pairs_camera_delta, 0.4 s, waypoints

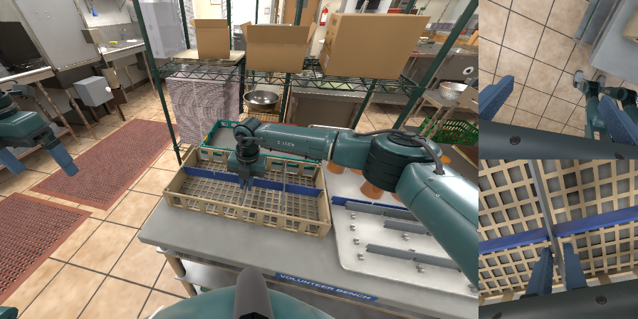R 23 86 604, 0 76 65, 97 16 -18, 15. L -414 19 386, 0 76 65, 100 3 -4, 110. Base. Head 3 40. Camera 521, 0 -76 -65

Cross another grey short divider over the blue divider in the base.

R: position x=+13 y=-42 z=-44 grip=+5 | L: position x=+0 y=+0 z=+0 | base forward=+0 left=+0 turn_left=+0.0
